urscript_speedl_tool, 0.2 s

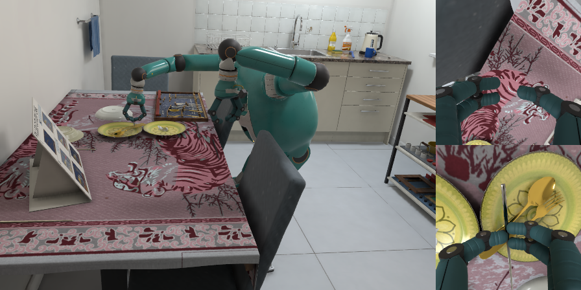R -388 626 1765, -13 99 -6, -96 -14 -23, 0, tips 0 -9 130, 12 6 131, -12 7 131. L 47 401 1161, 0 100 0, -79 0 -62, 21, tips 0 20 130, 12 -18 130, -12 -18 130. Base. Camera 690, 2 38 92, 100 -6 0

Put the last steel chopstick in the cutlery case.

speedl(in_tool([0.001, 0.006, -0.053, 0.00, 0.00, 0.00]), a=5) # right
rq_move(255) # right
set_thumb([0.000, 0.000, 0.000]) # right
set_index([0.000, 0.000, 0.000]) # right
set_middle([0.000, 0.000, 0.000]) # right
speedl(in_tool([0.000, 0.000, 0.000, 0.00, 0.00, 0.00]), a=5) # left
rq_move(211) # left
set_thumb([0.000, 0.000, 0.000]) # left
set_index([0.000, 0.000, 0.000]) # left
set_middle([0.000, 0.000, 0.000]) # left
set_base([0.000, 0.000, 0.00])
